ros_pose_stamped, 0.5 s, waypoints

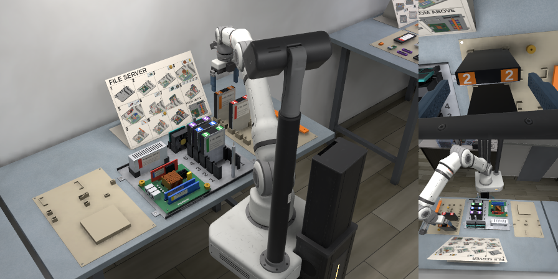R 616 -369 177, 0 0 -100, -13 -99 0, 110. Base. Camera -610 945 1208, 57 -57 -59, -71 -70 -1
pose: {position: {x: 0.6157, y: -0.3693, z: 0.1767}, orientation: {x: -0.998, y: 0.063, z: 0.001, w: 0.002}}
gripper: {position: 0.1100}
base: {forward: 0.0000, left: 0.0000, turn_left: 0.000}

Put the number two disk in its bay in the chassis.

pose: {position: {x: 0.6155, y: -0.3691, z: 0.1347}, orientation: {x: -0.998, y: 0.063, z: 0.001, w: 0.002}}
base: {forward: 0.0001, left: 0.0000, turn_left: 0.000}
